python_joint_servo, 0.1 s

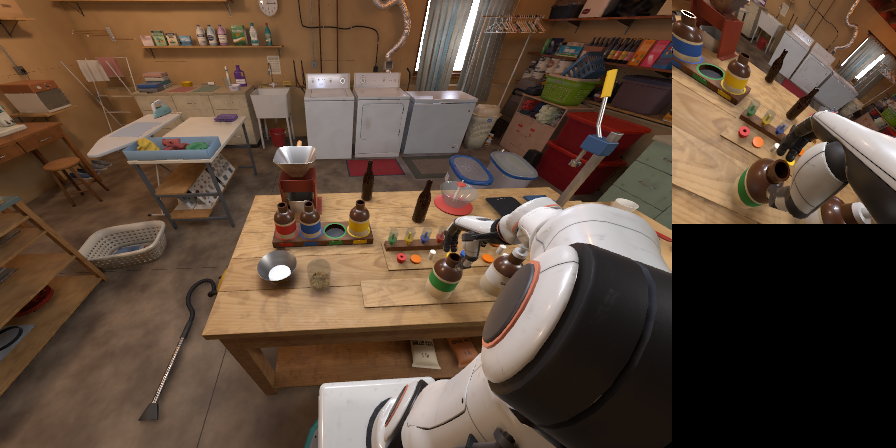R joints 44 -7 125 27 45 -78, 468 -251 202, 1 0 -100, 100 -7 1, 54, tips 21 29 176, 34 104 178, 8 105 178, -14 57 94, -30 56 84. Torso joints 573. Base. Camera 25 151 748, 75 -4 -66, -5 -100 0
arm.servo_j([0.768, -0.120, 2.177, 0.473, 0.781, -1.355])
arm.gripper.move(0.054)
arm.move_thumb(0.021, 0.029, 0.176)
arm.move_index(0.034, 0.104, 0.178)
arm.move_middle(0.008, 0.105, 0.178)
arm.move_ring(-0.014, 0.057, 0.094)
arm.move_little(-0.030, 0.056, 0.084)
torso.move(0.573)
base.move(0.000, 0.000, 0.000)

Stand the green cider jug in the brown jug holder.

arm.servo_j([0.770, -0.108, 2.197, 0.512, 0.752, -1.384])
arm.gripper.move(0.051)
arm.move_thumb(0.021, 0.031, 0.177)
arm.move_index(0.034, 0.101, 0.178)
arm.move_middle(0.009, 0.102, 0.178)
arm.move_ring(-0.014, 0.058, 0.094)
arm.move_little(-0.030, 0.056, 0.083)
